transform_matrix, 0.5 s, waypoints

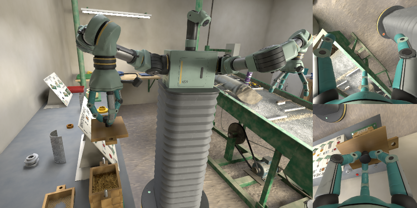R 516 -418 359, 0 -1 -100, 76 -65 1, 22, tips 0 -18 145, 17 10 146, -16 10 146. L 293 432 380, 0 0 -100, 0 -100 0, 142, tips 0 82 147, 71 -41 147, -71 -41 147. Base. Camera 1005 -357 572, -93 17 -33, 16 99 3
right matrix: 0.645 0.764 0.000 0.516 0.764 -0.645 -0.012 -0.418 -0.010 0.008 -1.000 0.359; gripper: 0.022; thumb: 0.000 -0.018 0.145; index: 0.017 0.010 0.146; middle: -0.016 0.010 0.146
left matrix: 1.000 0.000 -0.001 0.293 0.000 -1.000 -0.004 0.432 -0.001 0.004 -1.000 0.380; gripper: 0.142; thumb: 0.000 0.082 0.147; index: 0.071 -0.041 0.147; middle: -0.071 -0.041 0.147
base: 0.000 0.000 0.000

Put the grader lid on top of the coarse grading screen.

right matrix: 0.645 0.764 0.001 0.516 0.764 -0.645 -0.008 -0.421 -0.005 0.005 -1.000 0.358; gripper: 0.007; thumb: 0.000 0.005 0.132; index: -0.013 -0.008 0.123; middle: 0.014 -0.007 0.124
left matrix: 1.000 0.000 -0.001 0.293 0.000 -1.000 0.000 0.429 -0.001 0.000 -1.000 0.381
base: -0.001 -0.001 -0.002
